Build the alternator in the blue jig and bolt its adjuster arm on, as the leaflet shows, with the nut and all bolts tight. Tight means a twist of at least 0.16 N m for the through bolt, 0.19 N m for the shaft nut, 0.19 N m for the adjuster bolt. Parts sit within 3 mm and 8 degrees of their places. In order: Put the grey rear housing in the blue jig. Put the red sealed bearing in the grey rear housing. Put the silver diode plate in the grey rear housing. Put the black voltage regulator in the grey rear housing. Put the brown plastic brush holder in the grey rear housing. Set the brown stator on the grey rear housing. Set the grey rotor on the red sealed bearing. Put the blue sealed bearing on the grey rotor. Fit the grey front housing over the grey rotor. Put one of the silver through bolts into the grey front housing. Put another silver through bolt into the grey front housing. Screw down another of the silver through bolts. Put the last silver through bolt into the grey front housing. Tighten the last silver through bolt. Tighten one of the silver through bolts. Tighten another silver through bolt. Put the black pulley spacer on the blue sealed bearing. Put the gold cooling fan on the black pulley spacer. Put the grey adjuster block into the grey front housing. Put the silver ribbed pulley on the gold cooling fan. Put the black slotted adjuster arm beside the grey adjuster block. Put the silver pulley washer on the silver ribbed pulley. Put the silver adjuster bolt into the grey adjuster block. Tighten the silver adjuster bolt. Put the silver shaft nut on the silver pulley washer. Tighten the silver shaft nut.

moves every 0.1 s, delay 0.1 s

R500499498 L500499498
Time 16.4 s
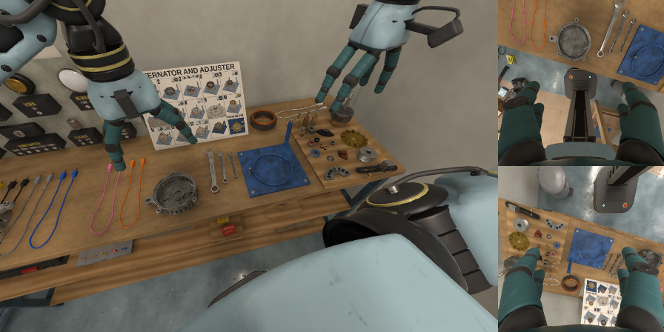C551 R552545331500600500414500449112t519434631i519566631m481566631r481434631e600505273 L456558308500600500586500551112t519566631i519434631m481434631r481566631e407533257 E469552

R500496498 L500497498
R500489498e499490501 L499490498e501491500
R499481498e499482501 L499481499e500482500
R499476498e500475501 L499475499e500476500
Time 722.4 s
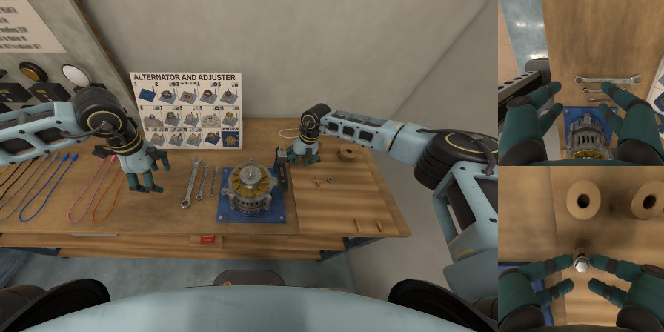C554 R552639352500600496600500500017t519484609i519517609m481516609r481483609e593561293 L437603313500600501501499600055t519535632i519464631m481465631r481535631e379543262 E500554

Rt500500499i500500499m500495500r500505500
Rm500495500r500505500
Rt500498500i500502500m500495500r500505500
Rm500495500r500505500
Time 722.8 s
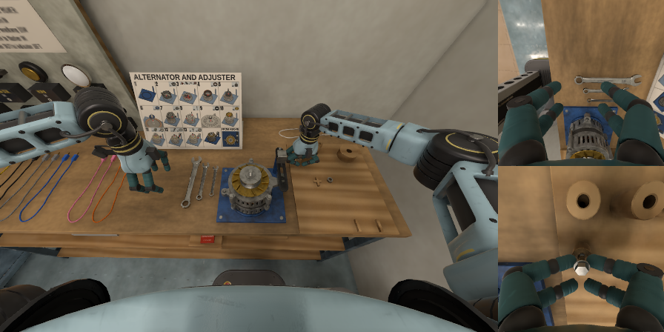C554 R552639352500600496600500500012t519487609i519515609m481511609r481489609e593561293 L437603313500600501501499600055t519535632i519464631m481465631r481535631e379543262 E500554

Rm500495500r500505500
Rt500501500i500499500m500499500r500501500
Rt500503498i500496498m500498498r500502498
Rt500505500i500495500m500497500r500503500
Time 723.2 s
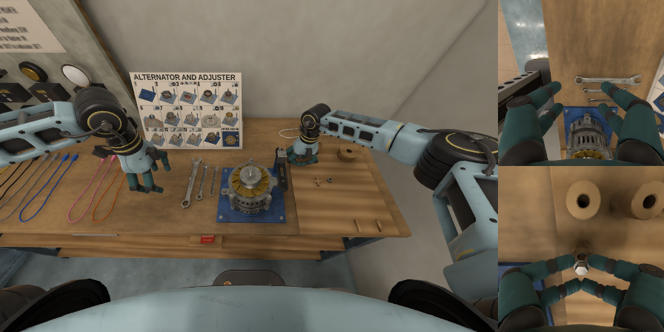C554 R552639352500600496600500500014t519486609i519516609m481507609r481493609e593561293 L437603313500600501501499600055t519535632i519464631m481465631r481535631e379543262 E500554

Rt500505500i500495500m500497500
Ri500501500
Rt500505500
Rt500505500i500503500
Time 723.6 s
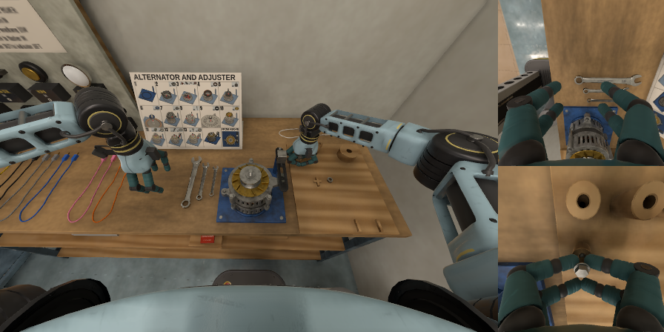C554 R552639352500600496600500500005t519491609i519512609m481506610r481494610e593561293 L437603313500600501501499600055t519535632i519464631m481465631r481535631e379543262 E500554

Rt500501499i500497499m500496497r500504497
Rt500501498i500493497m500494495r500506495
Rt500499498i500494498m500495496r500505496
Rt500501499i500496499
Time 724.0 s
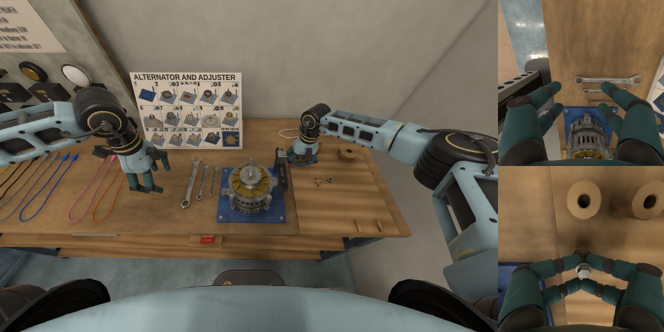C554 R552639352500600496600500500003t519493609i519512609m481506610r481494610e593561293 L437603313500600501501499600055t519535632i519464631m481465631r481535631e379543262 E500554

hold
Rm500495497
Rr500505497
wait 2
Ri500499499m500497498r500503498
Rt500499500i500501500m500500499r500500499
Rt500498500i500502500m500502500r500498500
